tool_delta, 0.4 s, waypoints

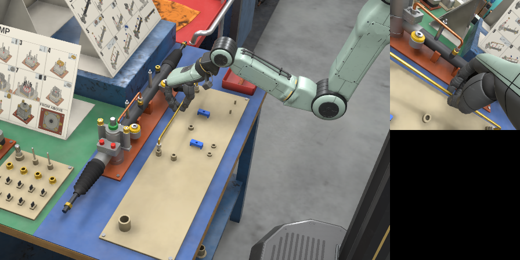R 3 1061 1264, 0 100 -1, -94 0 35, 3, tips 19 46 148, 30 67 150, 8 67 150, -13 49 74. Camera 2034, 3 68 74, 100 -5 0

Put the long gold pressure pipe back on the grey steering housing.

R499500484500499500497t501510497i499496498m500494498r500501496
